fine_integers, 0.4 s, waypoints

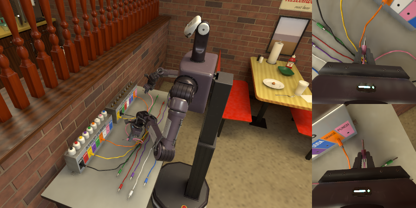R 511 -421 874, 39 -17 -91, -40 -91 0, 13. L 396 169 870, 35 24 -90, 55 -84 -1, 13. Base. Camera -48 1010 1878, 24 -76 -60, -94 -34 5
51053,-42112,87427,29168,-6144,6477,1308,39584,16938,87030,-28207,-8382,-6276,1320,0,0,0

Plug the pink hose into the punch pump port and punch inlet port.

53368,-41268,84492,30527,-930,6787,6,50717,12519,84474,-30293,-2061,-6748,0,7,-1,4
